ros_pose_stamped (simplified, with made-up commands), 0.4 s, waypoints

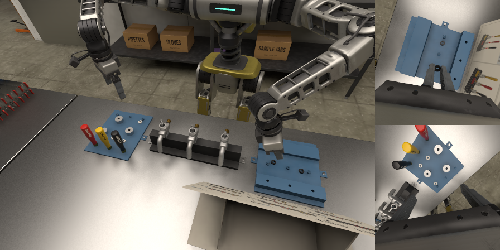R 454 -303 1055, 0 0 -100, -47 -88 0, 110. L 449 294 941, -11 39 -92, 98 21 -3, 15. Base. Camera 896 223 1498, -60 -33 -73, -40 91 -8
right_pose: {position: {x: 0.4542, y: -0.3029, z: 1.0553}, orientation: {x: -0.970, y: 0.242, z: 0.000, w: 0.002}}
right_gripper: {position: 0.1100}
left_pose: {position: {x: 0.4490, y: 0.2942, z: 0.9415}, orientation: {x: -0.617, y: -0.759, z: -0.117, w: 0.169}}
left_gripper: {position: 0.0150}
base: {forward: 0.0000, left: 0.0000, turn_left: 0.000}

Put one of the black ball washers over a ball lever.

right_pose: {position: {x: 0.4542, y: -0.3031, z: 1.0557}, orientation: {x: -0.970, y: 0.241, z: 0.000, w: 0.002}}
left_pose: {position: {x: 0.4560, y: 0.2504, z: 0.9734}, orientation: {x: -0.788, y: -0.602, z: -0.049, w: 0.117}}
left_gripper: {position: 0.0000}
